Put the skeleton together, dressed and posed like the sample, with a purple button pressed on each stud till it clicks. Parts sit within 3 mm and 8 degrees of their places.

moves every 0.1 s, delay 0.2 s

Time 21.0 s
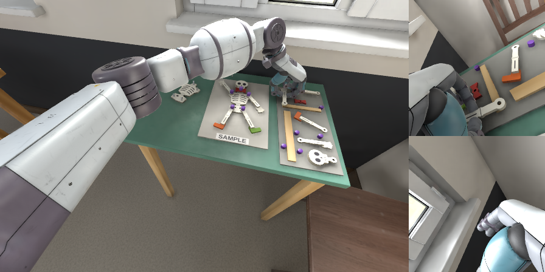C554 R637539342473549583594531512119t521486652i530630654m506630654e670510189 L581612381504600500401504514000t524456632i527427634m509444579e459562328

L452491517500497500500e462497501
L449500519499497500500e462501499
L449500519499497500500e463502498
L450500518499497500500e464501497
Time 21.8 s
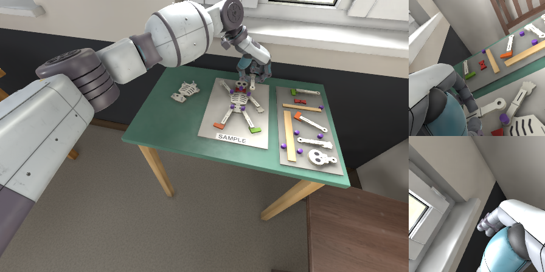C554 R637539342473549583594531512119t521486652i530630654m506630654e670510189 L547604393504600500400504508000t524456632i527427634m509444579e433559329

L450501518500497500500e471497494
L449500518500497500500e473496495
L450500518500497501500
L449501518499497501500
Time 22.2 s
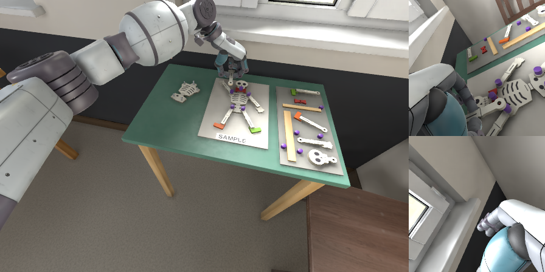C554 R637539342473549583594531512119t521486652i530630654m506630654e670510189 L527604401504600500400504504000t524456632i527427634m509444579e421559326

L450500519499497501500
L449500519500497501500e480496494
L449501518e481495494
L450503518500497500500e483497494
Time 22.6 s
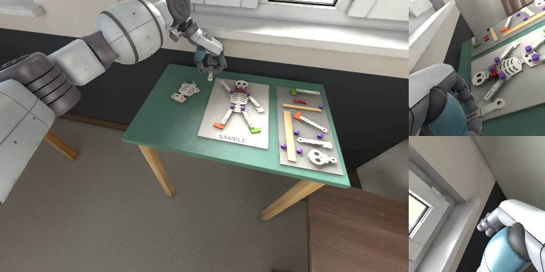C554 R637539342473549583594531512119t521486652i530630654m506630654e670510189 L507604408504600500400504499000t524456632i527427634m509444579e411559324

L453508517500497500500e487500495
L465516513
L479520507500499501500
L492516503
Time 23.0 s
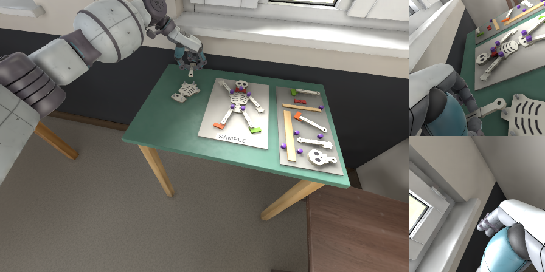C554 R637539342473549583594531512119t521486652i530630654m506630654e670510189 L487605416504600500400504496000t524456632i527427634m509444579e405558321

hold
hold
hold
hold
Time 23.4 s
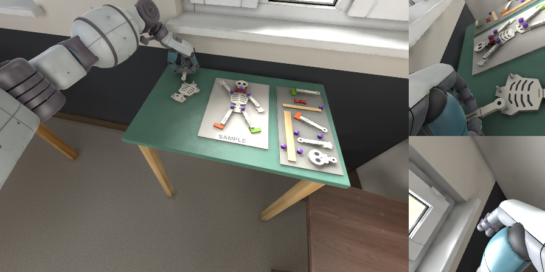C554 R637539342473549583594531512119t521486652i530630654m506630654e670510189 L481611418503600500400503495000t524456632i527427634m509444579e404560321

L498503498500494499500
L497505496500490498500
L496505496500491498500
L498503498
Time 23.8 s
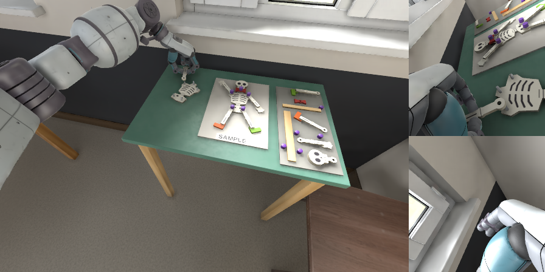C554 R637539342473549583594531512119t521486652i530630654m506630654e670510189 L481611418503600500400503493000t524456632i527427634m509444579e403560320

L500503500
L501505500
L500506500
L500507500
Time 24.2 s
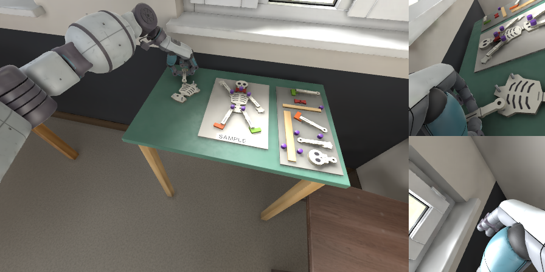C554 R637539342474549583594531512119t521486652i530630654m506630654e670510189 L481613417505600501401505485000t524456632i527427634m509444579e399562318

L500507500
L500507500
L500505500
hold
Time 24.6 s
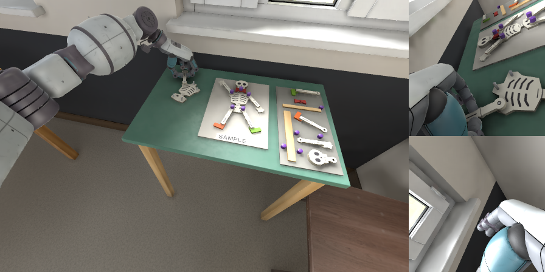C554 R637539342474549583594531512119t521486652i530630654m506630654e670510189 L481615417505600501401505485000t524456632i527427634m509444579e399564318

hold
hold
Lt501497499i500503499
Lt500499500i500501500
Lt500501500i500499500
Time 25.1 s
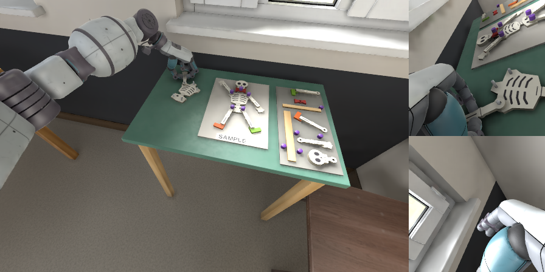C554 R637539342473549583594531512119t521486652i530630654m506630654e670510189 L481617417505600501401505485000t524456632i527427635m509444579e400564318

hold
Lt500501499i500499499
Lt500501500i500499500
Lt500504500i500497500
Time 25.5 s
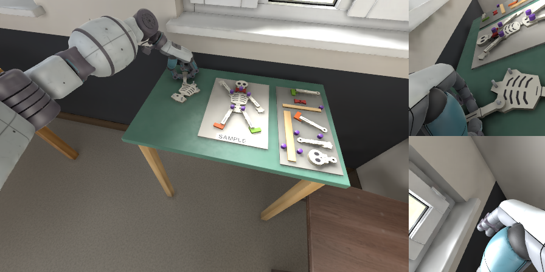C554 R637539342473549583594531512119t521486652i530630654m506630654e670510189 L481617417505600501401505485002t524457632i527426635m509444579e400564318

Li500496500
Li500498500m500501502
Lt500502501i499499500m500501507
L500493500
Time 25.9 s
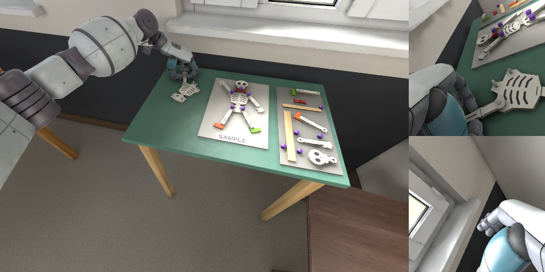C554 R637539342473549583594531512119t521486652i530630654m506630654e670510189 L481617417505600501401505485007t524460632i527422635m509444579e400564318

L500480500m500500507e496488501
L507469496502498499500t500502500i499497500m500500507e489485499
L519466487506496499500t500502500m500500506
L532474478509493498500m500500505
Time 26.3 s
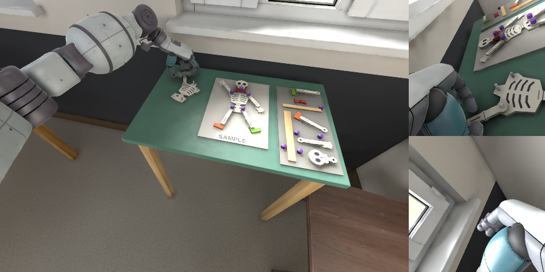C554 R637539342473549583594531512119t521486652i530630654m506630654e670510189 L481612417505600501401505485008t524462633i526422635m509445587e399563318

L541483473511491497500
L545493470512490495500
L547496469511490494500e485504490
L547497469510491493500e491503494
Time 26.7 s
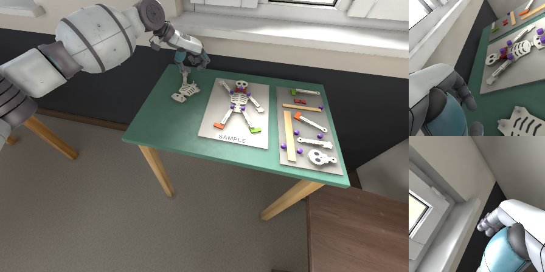C554 R637539342473549583594531512119t521486652i530630654m506630654e670510189 L494603409507599514404510475011t524464633i526419635m509445593e391560315

L546496470508491493500
L546498470506491493500
L547499470504490494500
L548500471502490494500
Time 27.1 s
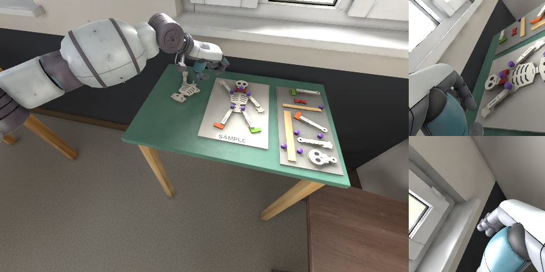C554 R637539342473549583594531512119t521486652i530630654m506630654e670510189 L512601397512595528409522465011t524464633i526419635m509445593e387561312

L547500471500490495500
L547500472499491495500
L547499472498491496500e533523507
L547501472498490496500e537522508
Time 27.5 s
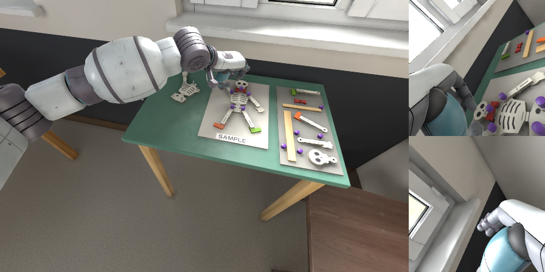C554 R637539342474549583594531512119t521486652i530630654m506630654e670510189 L531601385515594532417529453011t524464633i526419635m509445593e394569313

L547500472498490496500e540521508
L547501472497490497500e544521507
L547501472495490499500e549516508
L548502472494490500500e554511509
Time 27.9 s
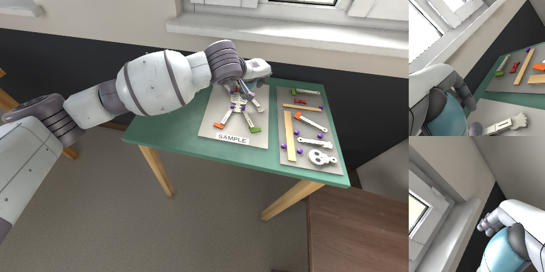C554 R637539342474549583594531512119t521486652i530630654m506630654e670510189 L550601374516594531426532441011t524464633i526419635m509445593e408578316

L548503472493490502500
L548503473492490503500
L548503473491490505500e565499507
L548505473491490507500e567495506
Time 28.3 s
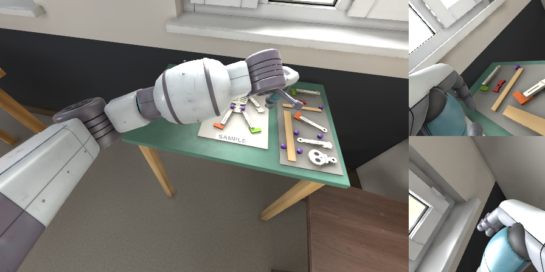C554 R637539342474549583594531512119t521486652i530630654m506630654e670510189 L568602363512596524435526429011t524464633i526419635m509445593e429584319

L548507473491491508500e569492503
L541513477492492507500e557491500
L528518485495494505500e536486502
L514518493498497503500e516487503
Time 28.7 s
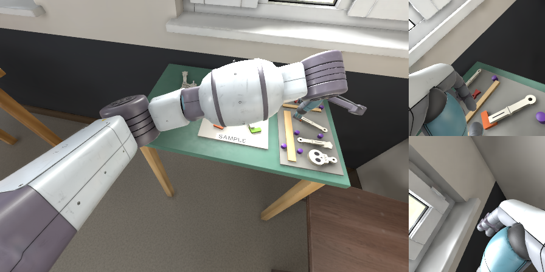C554 R637539342474549583594531512119t521486652i530630654m506630654e670510189 L584604353502599513442512419011t524464633i526419635m509445593e455583321

L504510498499499501500e505492503
L500501500e500498501
hold
hold
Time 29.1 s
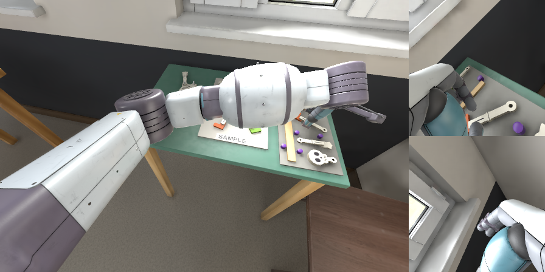C554 R637539342474549583594531512119t521486652i530630654m506630654e670510189 L592610349497600508447505415011t524464633i526419635m509445593e466579322

L501509502500501500500e497494503
L501517503t500499500i500501500e495489505
L500519503e494488506
L500512502t500496499i500503499m500501498e496490504
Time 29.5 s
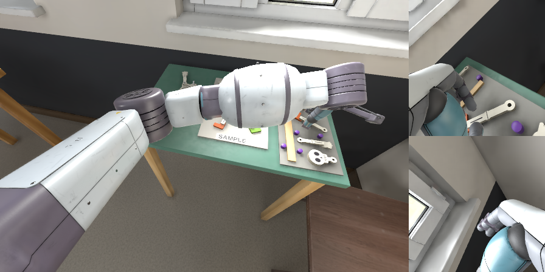C554 R637539342474549583594531512119t521486652i530630654m506630654e670510189 L592612349497600508446505416011t524464633i526419635m509445593e465578322

L500506500t500501500i500500501m500501500e497495502
L500503500t500499500i500501500m500500499e498498501
Lt500498500i500503500m500500497
Lt501496499i501504499m500500496
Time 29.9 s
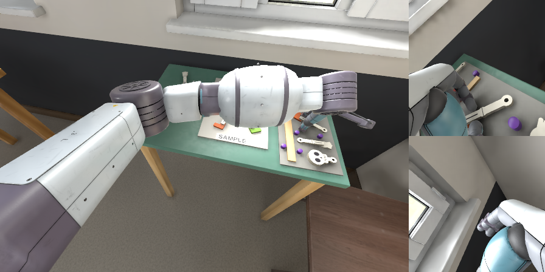C554 R637539342474549583594531512119t521486652i530630654m506630654e670510189 L592616349497600508446505416008t524462632i526421634m509446592e464574324

Lm500500496
Lt501496499i501503499m500500496
Lm500500496
Li500502500m500500496
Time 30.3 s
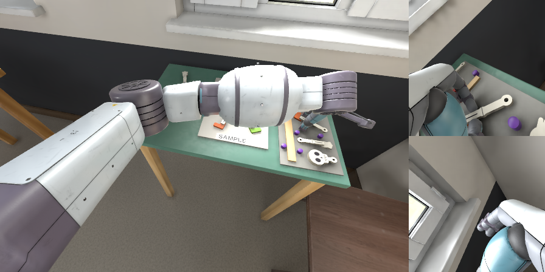C554 R637539342474549583594531512119t521486652i530630654m506630654e670510189 L592616349497600508446505416003t525459631i527424633m509446588e464574324

Lt500498500i500502500m500500496
Lt500497500i500504500m500500496
Lm500500496e499493502
L500501500t500495499i500505499m500499497
